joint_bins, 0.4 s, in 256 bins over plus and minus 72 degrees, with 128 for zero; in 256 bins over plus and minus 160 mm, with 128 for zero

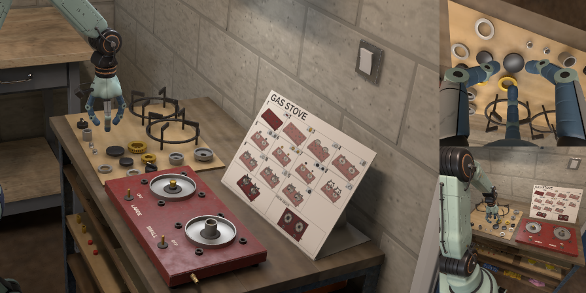R joints -8 11 120 -3 41 -67, 386 51 123, 0 -1 -100, 23 97 -1, 42, tips 0 -29 147, 25 15 147, -25 14 146. Torso joints 273. Base. Camera -149 -1677 988, 42 79 -46, 90 -44 7

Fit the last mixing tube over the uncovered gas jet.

105 133 127 123 125 139 76 128 128 128 128 128 128 128 128 128 128 128 128 128
